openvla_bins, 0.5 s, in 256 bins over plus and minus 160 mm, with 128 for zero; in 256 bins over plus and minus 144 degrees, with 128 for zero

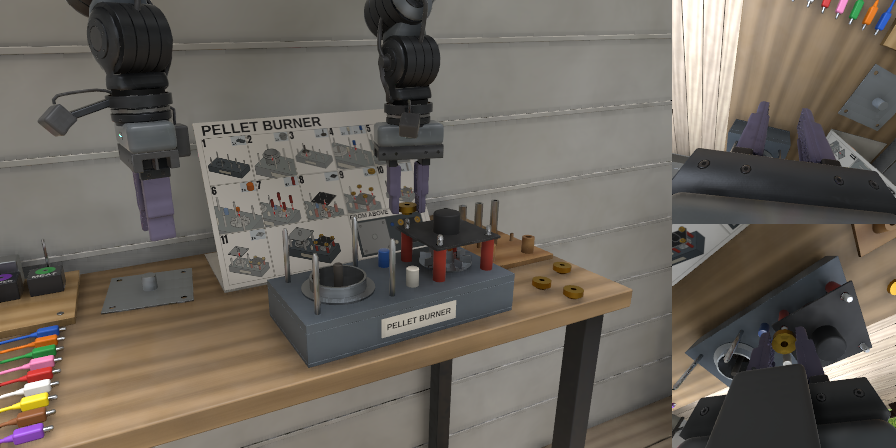R 109 -31 793, 3 95 31, 100 -5 6, 29. L -213 0 617, 3 95 31, -50 -25 83, 36. Base. Camera 373, -3 -95 -31

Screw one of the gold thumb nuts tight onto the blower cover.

128 136 131 128 128 128 53 128 128 128 128 128 128 98 128 128 128
